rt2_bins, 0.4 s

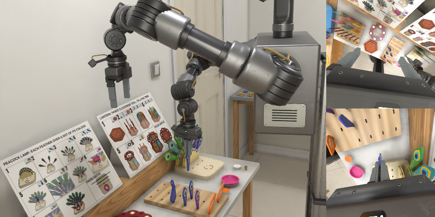R 427 -216 904, 2 6 -100, 96 -29 0, 4. L 584 112 1245, 0 0 -100, 0 -100 0, 110. Base. Camera 100 1225 1571, 27 -92 -29, -96 -27 -6

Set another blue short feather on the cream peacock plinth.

0 129 53 143 138 124 122 255 128 128 128 128 128 128 0 128 128 128
